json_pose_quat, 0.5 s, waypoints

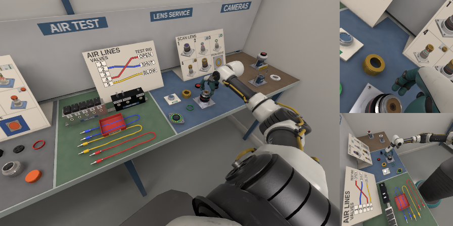R 465 -619 963, 2 0 -100, 99 -15 2, 56, tips 15 11 124, 24 82 125, 7 83 126, -10 40 66, -21 40 59. Base. Head -36 46. Camera 66 -54 1477, 55 -40 -73, -59 -81 1
{"arm": {"position": [0.465, -0.619, 0.963], "rotation": [0.009, 0.758, 0.652, 0.006], "gripper": 0.056, "thumb": [0.015, 0.011, 0.124], "index": [0.024, 0.082, 0.125], "middle": [0.007, 0.083, 0.126], "ring": [-0.010, 0.040, 0.066], "little": [-0.021, 0.040, 0.059]}, "base": [0.000, 0.000, 0.000], "head": [-0.627, 0.802]}

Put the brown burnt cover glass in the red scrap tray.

{"arm": {"position": [0.465, -0.618, 0.963], "rotation": [0.005, 0.755, 0.656, 0.009], "gripper": 0.040, "thumb": [0.015, 0.020, 0.124], "index": [0.024, 0.073, 0.125], "middle": [0.007, 0.074, 0.125], "ring": [-0.010, 0.040, 0.065], "little": [-0.021, 0.040, 0.058]}}
